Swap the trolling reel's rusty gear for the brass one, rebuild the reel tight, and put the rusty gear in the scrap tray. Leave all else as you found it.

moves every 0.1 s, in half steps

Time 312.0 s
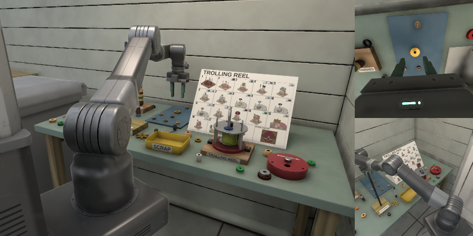C519 R501580564500600500590500457048e471506478

hold
hold
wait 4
R499498496
hold
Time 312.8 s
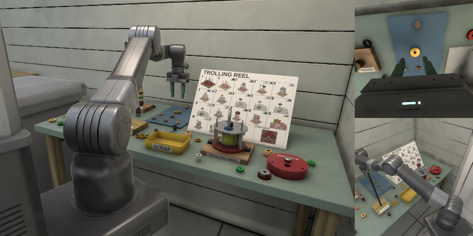C519 R501580564500600500590500457048e471506477

hold
hold
R501512497
R501528494
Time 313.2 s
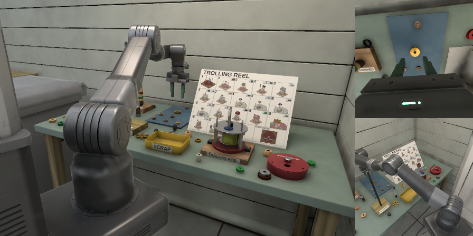C519 R500581564500600500590500457048e471506477

R500550493
R502566492499500498500
R502572492
R500564493
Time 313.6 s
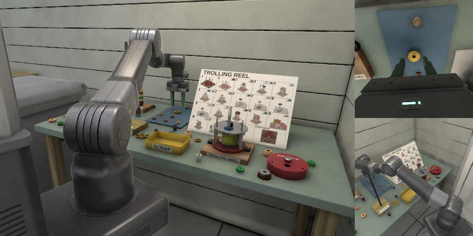C519 R501592563500600500590500457048e471509479

R501544494
R501526497
R501512497
hold
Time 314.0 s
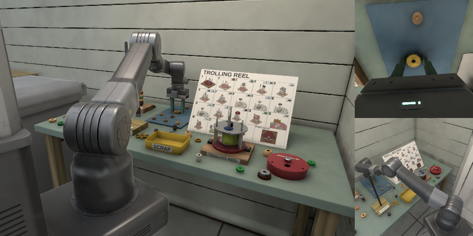C519 R501601562500600500590499457048e471512480

hold
R500498500501500502460
R499498498501500502460
R501500497500500500460
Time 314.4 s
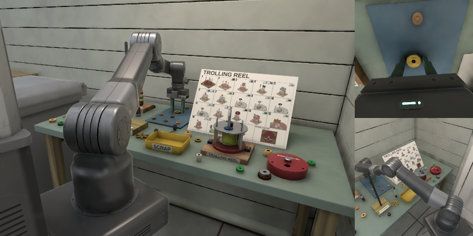C519 R501601562500600500590500457048e472512480

hold
hold
R499500498500500500490
R499500498500500500490
R499500498500500500490
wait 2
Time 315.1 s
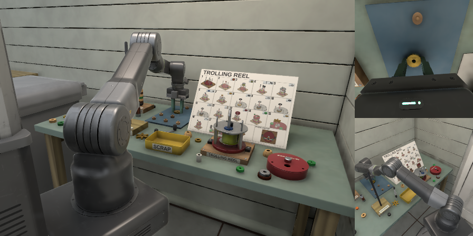C519 R501601562500600500590500457037e471512480

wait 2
R501488497
R501474497
R501452497
R499434498
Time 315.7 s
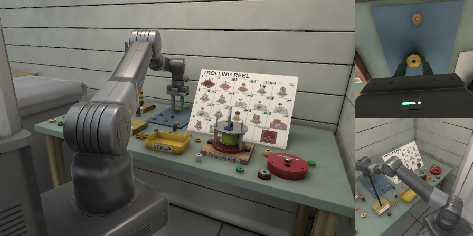C519 R501595562500600500590500457037e471509479

R500418500
R499410498
R500402493
R499396488
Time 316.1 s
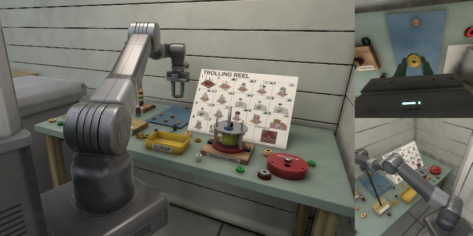C519 R501579562500600500590500457037e471502476

R497396478
R493398468
R489406452
R486416437
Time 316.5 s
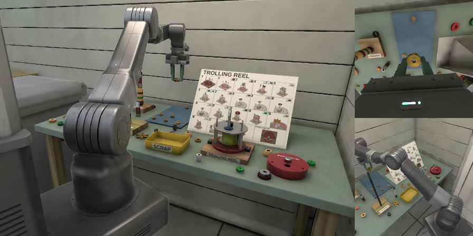C519 R500557557500600500590500457037e469490468

R483430422
R481448411
R479468401
R480482395
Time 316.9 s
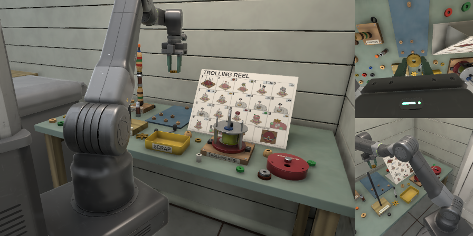C519 R495543537500600500590500457037e466470450

R483490393
R486496394
R497500391
R508500393
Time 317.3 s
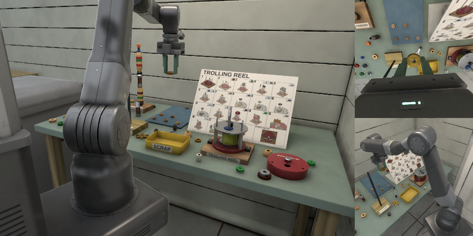C519 R493541517500600500590500457037e463457430

R522500396
R533500398
R545500402
R554500408
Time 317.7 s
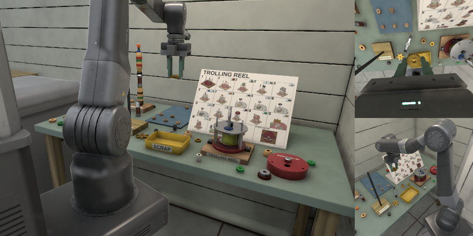C519 R500541492500600500590500457037e464450413

R564500416
R570500421
R578502426
R581502431
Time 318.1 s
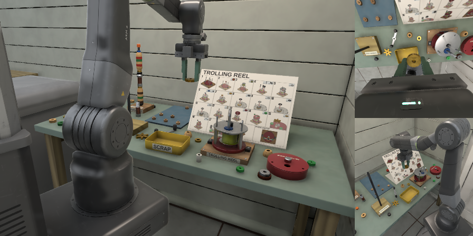C519 R515541474500600500590500457037e466448404

R583504434
R583506434
R583512434
R582518435
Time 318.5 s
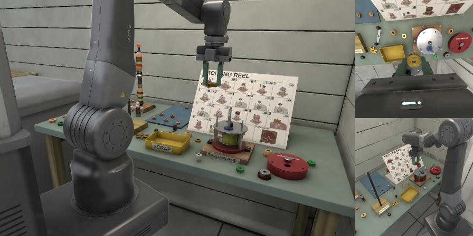C519 R533543459500600500590500457037e471448402

R573528444
R559536455
R537536473
R517528489
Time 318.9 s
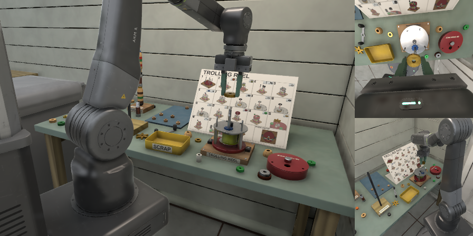C519 R545548450500600500590500457037e477449403

R503516498
hold
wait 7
R500502500
hold
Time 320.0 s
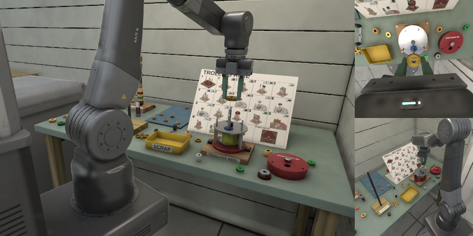C519 R546551449500600500590500457037e478450404

hold
R498502501
hold
R500504500
R499512498
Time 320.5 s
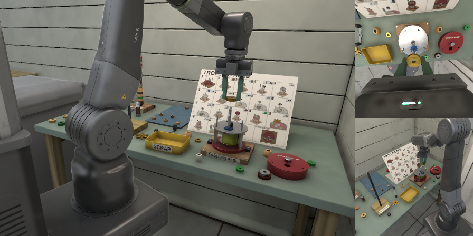C519 R546552450500600500590500457037e478450404

R499524498
R498534501
R500538500
R500532500
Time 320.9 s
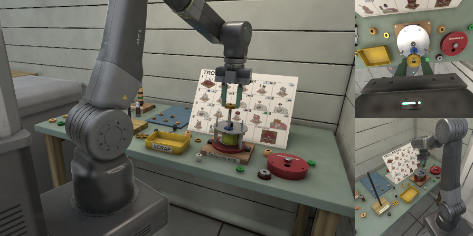C519 R546559450500600500590500457037e481451406

R500520500
R499510498
R499504498
hold
hold
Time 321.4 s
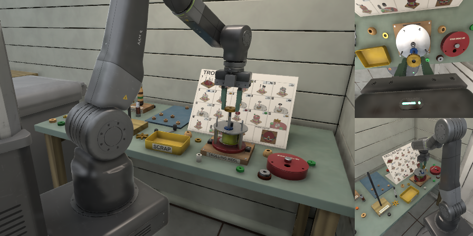C519 R546561449500600500590500457037e482451407

R498508501501500497500
R498516501499500496500
R497520499496500493500
R496520501496500491500
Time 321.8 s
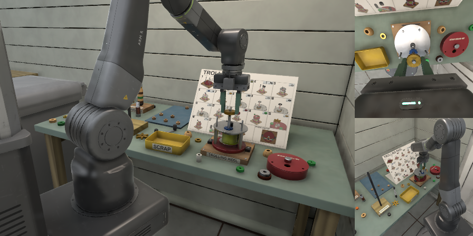C519 R546564450504600498590495457037e482452408

R496520501497500492500
R496520501499500498500
R497522499503500508500
R499524498507500514500
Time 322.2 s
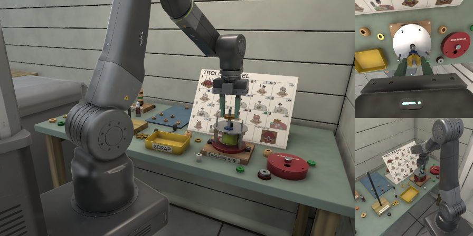C519 R546568450503600498590496457037e483452410

R500526500505500511500
R500528500
R500530500
R499530498
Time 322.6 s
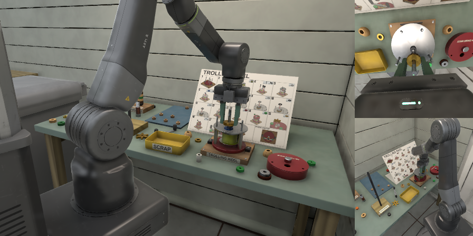C519 R546574450500600500590500457037e487454413

R499522498
R499514498
R500508500
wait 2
R500504500500500500511
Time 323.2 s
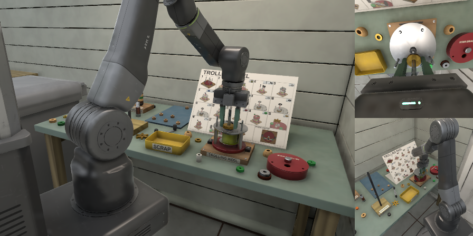C519 R546577450500600500590500457037e488455414

hold
hold
hold
R499496498
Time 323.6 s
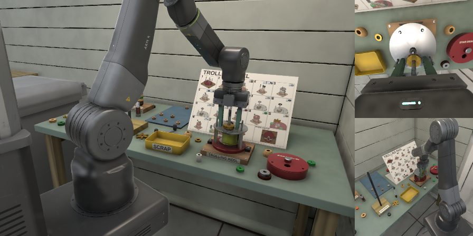C519 R546577450500600500590500457048e489455414

R499486498
R499468498
R500452500
R500440500
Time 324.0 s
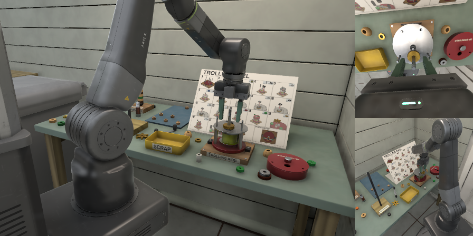C519 R546570450500600500590500457048e485453411

R498438501
R499446498500500500496
R501462497500502500500
R507478488500506500500
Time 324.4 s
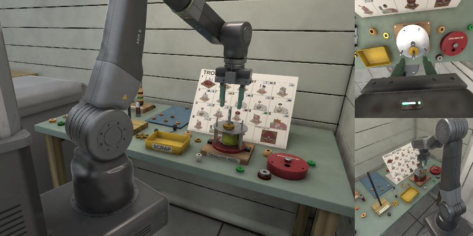C519 R546558449500600500590500456047e481451406

R517494472500512500500
R531508453500516500500
R541520436500520500500
R546530425500522500500
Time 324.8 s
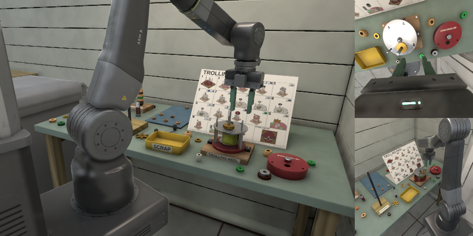C519 R554560438500600500583500445044e483451404

R548538422500522500500
R548544424500522500500
R546552428500524500500
R540564434499524498500
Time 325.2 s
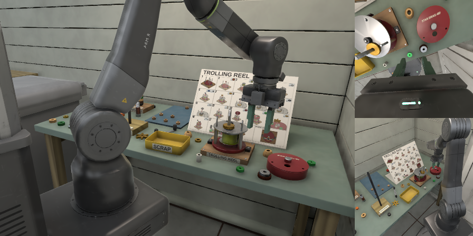C519 R564570422500600501572501431044e493454402

R534576446499526498500
R525580462499524498500
R515578476499520498500
R505562487500516500500
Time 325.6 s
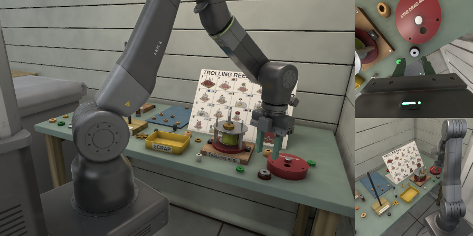C519 R569587414500600500560500420044e506460404

R502542496500510500500
R500522500
R498510501500502500500
hold
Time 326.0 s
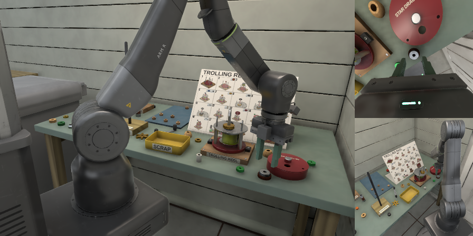C519 R569591414500600500557500418044e510462405

hold
R499500498
hold
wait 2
R500512500
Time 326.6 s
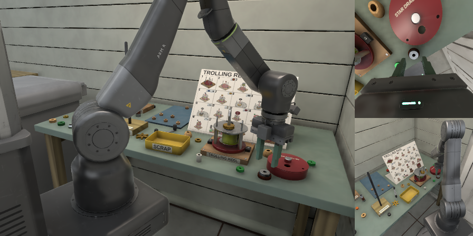C519 R569591414500600500557500418044e510462405

R500522500
R500536500
R499542498
R499536498
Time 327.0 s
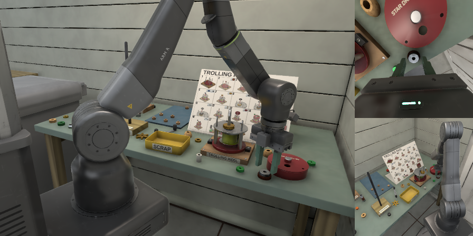C519 R569597414500600500557500418044e514465407

R498524501499500498500
R498512501
hold
hold
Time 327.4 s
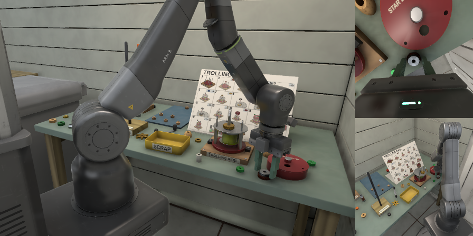C519 R569601414500600500557500418044e516467408

R500502500500500500492
hold
hold
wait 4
R497504499
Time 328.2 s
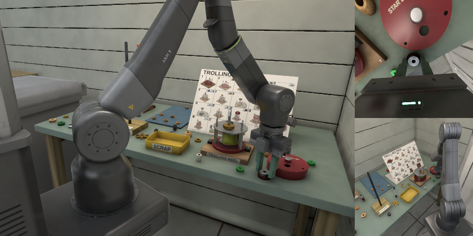C519 R569601414500600500557500418036e516467408

R497506499500500500464
R500506500
hold
hold
R500498500
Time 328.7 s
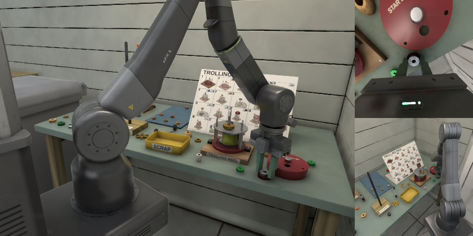C519 R569601414500600500557500418033e516467408

R500490500
R497476499
R497466499
R498460501500496500500
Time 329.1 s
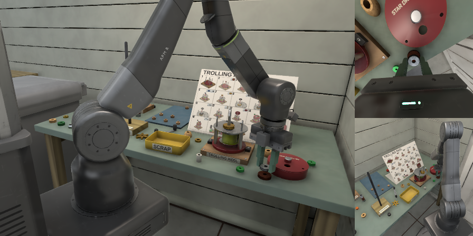C519 R569596414500600500557500418033e513465407

R499456503500492500500
R494446506500488500500
R489434512500484500500
R484424526500480500500
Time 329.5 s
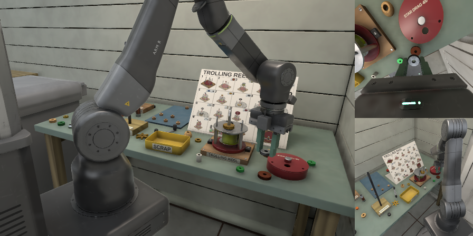C519 R567582416500600500565500424033e504459404

R477420537500476500500
R467424551500476500500
R458432562501476502500
R453446573501476502500
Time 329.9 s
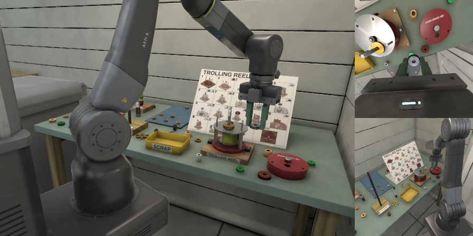C519 R560565428500600500578500438033e491453403

R452456576500478500500
R453464573500480500500
R457470568501482502500
R463480556501484502500
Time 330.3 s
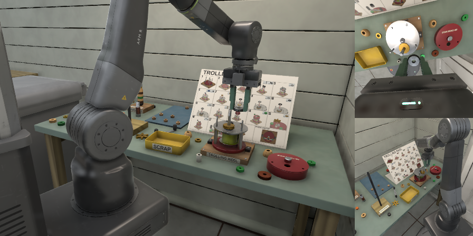C519 R551558442500600500586500448033e482451404

R471488546500486500500
R479498533500488500500
R487508521500492500500
R493516507501496502500
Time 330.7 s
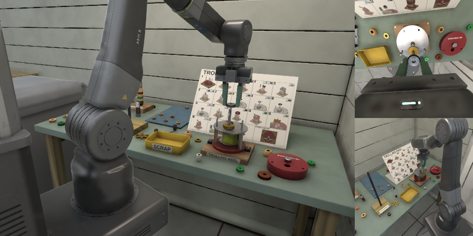C519 R546558450500600500590500457033e481451406

R498520501
R500520500
R500516500
hold
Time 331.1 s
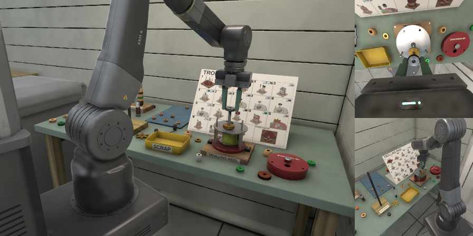C519 R546561450500600500590500457033e482451408

R500504500
hold
hold
R498508501499500496500
R497516499497500492500
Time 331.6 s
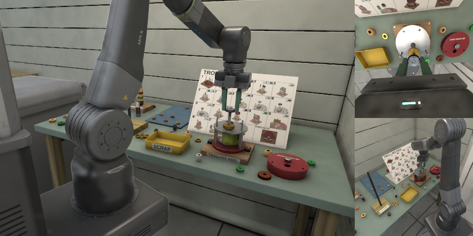C519 R546562450502600499590498457033e482451408

R497520499495500489500
R497522502494500487500
R497520502496500491500
R497520502
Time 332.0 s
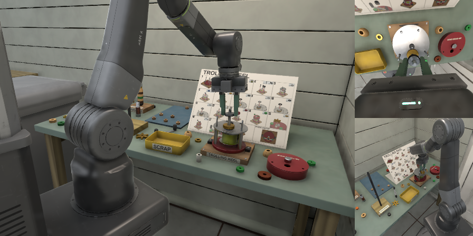C519 R546566450509599495590490457033e481452410

R497518502
R497518502502500503500
R498520501505500511500
R500528500510500518500
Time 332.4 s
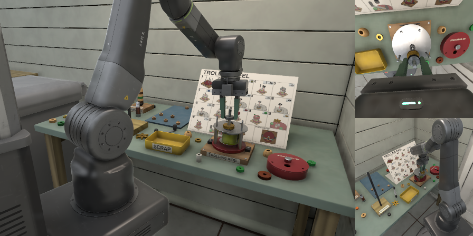C519 R546570450504600498590495457033e483453411

R500532500507500514500
R500526500
R500520500
R500514500
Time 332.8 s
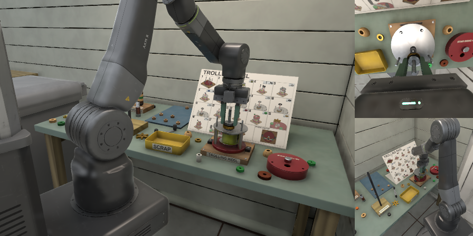C519 R546574450500600500590500457033e487455413

hold
hold
R500508500
R500510500
hold
hold
R500506500
R500504500
hold
hold
R500504500500500500511
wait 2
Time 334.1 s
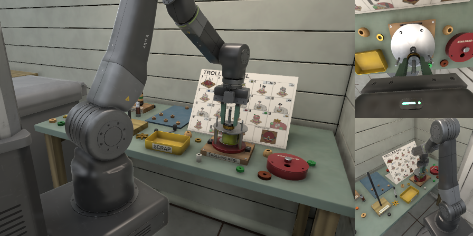C519 R546574450500600500590500457033e487455413

hold
hold
hold
R499494498
R499482498
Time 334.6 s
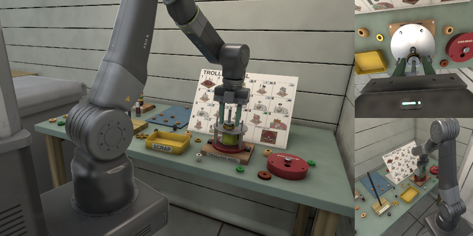C519 R546574450500600500590500457044e487455413

R500464500
R500446500
R497438499
R497444499
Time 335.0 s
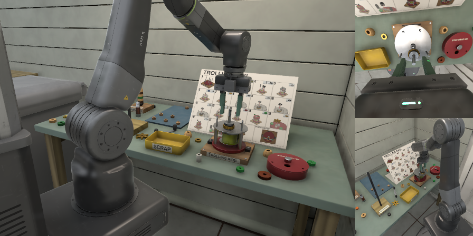C519 R546563450500600500590500457044e483452408

R493460497500502500485
R484478491500508500500
R466500482500516500500
R445522472500522500500
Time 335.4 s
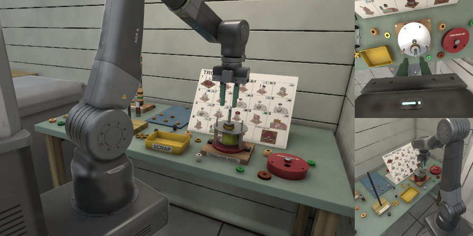C519 R542558448500600500587500451029e478450404

R429540463500528500500
R423554458500530500500
R428568462500530500500
R441584470500532500500
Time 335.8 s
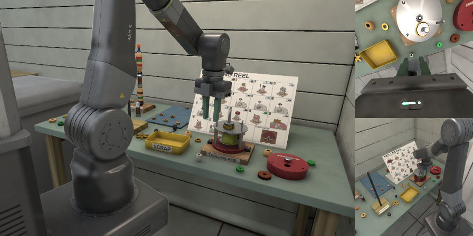C519 R527569440501600500575500433029e472448400

R457590479500530500500
R474588486501528502500
R487574492501522502500
R495550496500514500500
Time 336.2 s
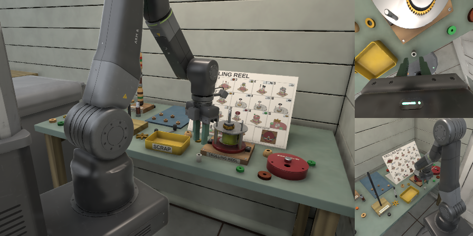C519 R520587436500600500559500419029e478451409

R497528499500506500500
hold
hold
hold
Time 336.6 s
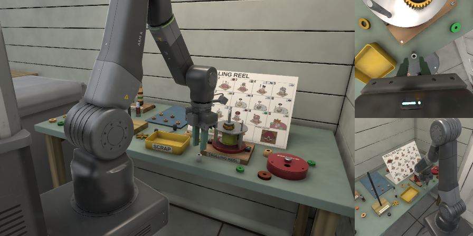C519 R520590436500600500557500418029e480452412

hold
hold
R500512500
R500524500
R500536500
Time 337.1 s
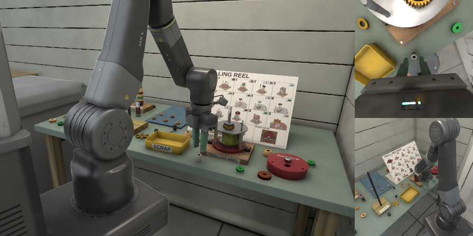C519 R520593436500600500557500418029e482453414

R500542500
R500536500
R500524500
R499512498
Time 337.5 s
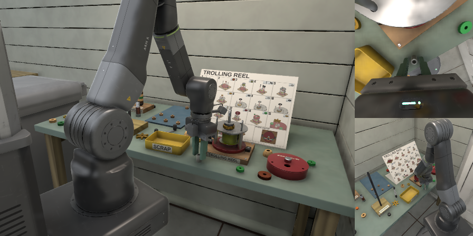C519 R520600436500600500557500418029e487457420

hold
R500502500
R500502500500500500471
hold
hold
